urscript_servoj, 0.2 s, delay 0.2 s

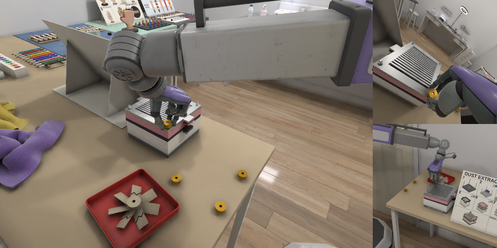R joints -21 80 193 -32 -99 121, 668 125 877, 1 0 -100, -17 -99 0, 17, tips 15 31 121, 24 64 123, 6 62 123, -8 28 64, -17 31 57. Torso joints 695. Base. Camera 391 517 1216, 40 -71 -58, -85 -52 5
servoj([-0.3630, 1.3976, 0.193, -0.5511, -1.7289, 2.1117])
rq_move(210)
set_thumb([0.015, 0.031, 0.121])
set_index([0.024, 0.064, 0.123])
set_middle([0.006, 0.062, 0.123])
set_ring([-0.008, 0.028, 0.064])
set_little([-0.017, 0.031, 0.057])
set_torso([0.695])
set_base([0.000, 0.000, 0.0000])

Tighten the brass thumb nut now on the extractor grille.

servoj([-0.3421, 1.4052, 0.221, -0.4688, -1.8601, 2.3094])
rq_move(249)
set_thumb([0.018, 0.052, 0.113])
set_index([0.023, 0.054, 0.120])
set_middle([0.005, 0.050, 0.118])
set_ring([-0.008, 0.028, 0.063])
